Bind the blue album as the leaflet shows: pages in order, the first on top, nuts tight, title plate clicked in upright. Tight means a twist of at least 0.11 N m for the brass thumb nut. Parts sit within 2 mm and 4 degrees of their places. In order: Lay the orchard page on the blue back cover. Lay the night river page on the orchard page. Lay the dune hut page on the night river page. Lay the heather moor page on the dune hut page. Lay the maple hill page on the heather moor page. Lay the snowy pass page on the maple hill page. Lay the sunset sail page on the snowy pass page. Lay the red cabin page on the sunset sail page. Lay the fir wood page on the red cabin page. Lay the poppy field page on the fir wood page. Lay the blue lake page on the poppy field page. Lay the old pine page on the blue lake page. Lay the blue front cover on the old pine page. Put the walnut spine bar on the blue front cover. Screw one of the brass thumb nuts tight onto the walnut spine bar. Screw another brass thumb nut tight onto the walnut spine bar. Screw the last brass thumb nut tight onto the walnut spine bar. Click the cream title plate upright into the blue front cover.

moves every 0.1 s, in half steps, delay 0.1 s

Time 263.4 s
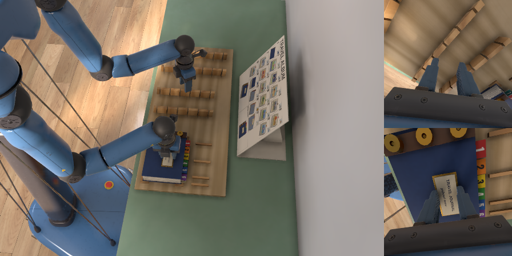C555 R479836449501599514600500490035e406787408 L494827526500600500544500410037e417786513

R498520500
R498520500
R500520500
R500518500
R498514500
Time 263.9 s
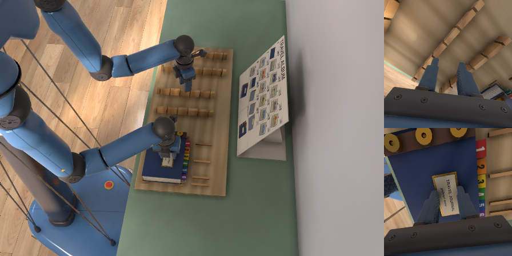C555 R479836449501599515600500491035e406787408 L494827526501600500544500410037e417786513

R498510500
R498504500
R498498500
R498494500
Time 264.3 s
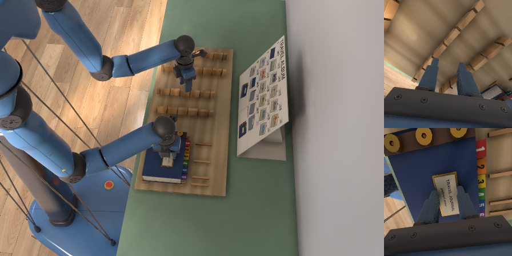C555 R479836449501599514600500491035e406787408 L494828526500600500544500410037e417786513

R500492500
hold
hold
hold
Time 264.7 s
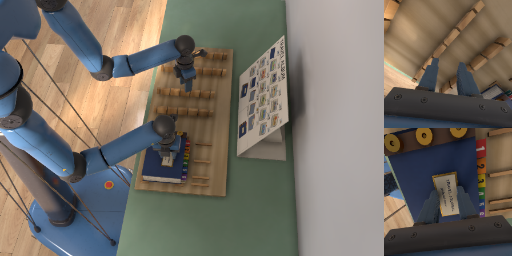C555 R479836449501599513600500490035e406787408 L494828526500600500544500410037e417786513

R500500500500500500500
hold
hold
hold
R498498500500500500515
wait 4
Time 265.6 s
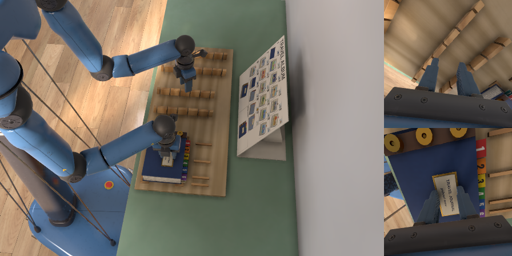C555 R479836449501599513600500491040e406787408 L494828526500600500544500410037e417786513

hold
R500498500
R498488500
R487476506500500498500
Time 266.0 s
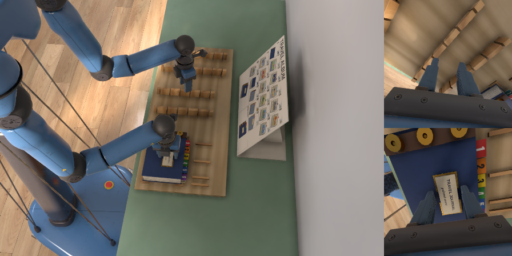C555 R479835449501599513600500491050e406787408 L494828526500600500544500410037e417786513

R463466515496500497500
R436462527491500494500
R414464535487500492500
R406470538487500494500
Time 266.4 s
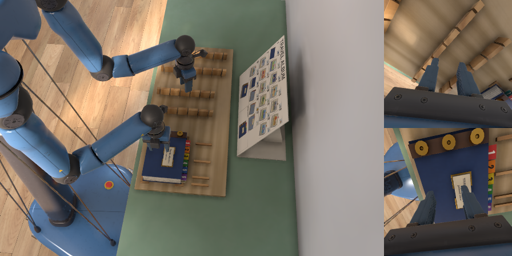C555 R469828453505600508599496491050e401788408 L495828526500600500544500410037e417786513

R414476535487502494500
R434484527491502494500
R463494515494500499500
R484498507
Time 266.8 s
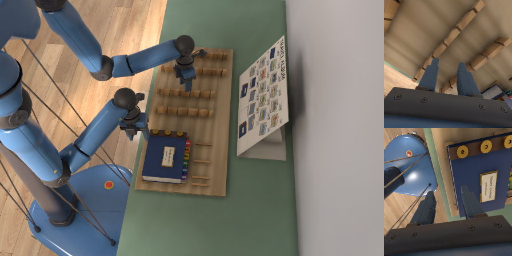C555 R453823460510599500599490490050e394789405 L494828526500600500544500410037e417786513

hold
hold
hold
hold
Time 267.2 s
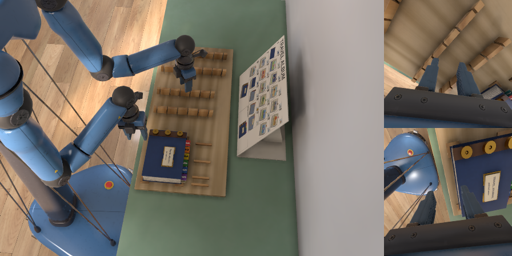C555 R451823460509600499599491491050e394789405 L494828526500600500544500410037e417786513

hold
hold
hold
hold
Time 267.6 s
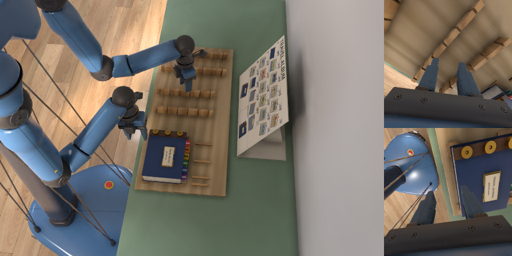C555 R451823460509600499599491491050e394789405 L494828526500600500544500410037e417786513

hold
hold
hold
hold
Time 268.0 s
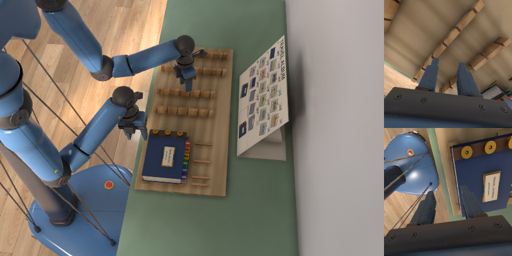C555 R451823460509600499599491491050e394789405 L494828526500600500544500410037e417786513

done
